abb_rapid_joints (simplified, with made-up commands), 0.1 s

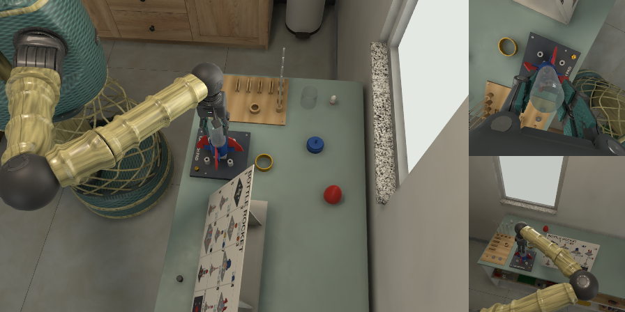R joints 160 68 19 123 -73 -76 141, 562 -425 187, 0 2 -100, -98 21 0, 47. Torso joints 595. Base. Camera 576 -1101 1236, 2 47 -88, 99 -16 -6
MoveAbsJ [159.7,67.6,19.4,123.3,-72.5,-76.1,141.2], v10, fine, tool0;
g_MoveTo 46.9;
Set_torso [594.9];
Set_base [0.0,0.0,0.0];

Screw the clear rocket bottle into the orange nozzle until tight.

MoveAbsJ [159.6,67.4,19.4,123.3,-72.6,-76.1,141.3], v10, fine, tool0;
g_MoveTo 41.5;
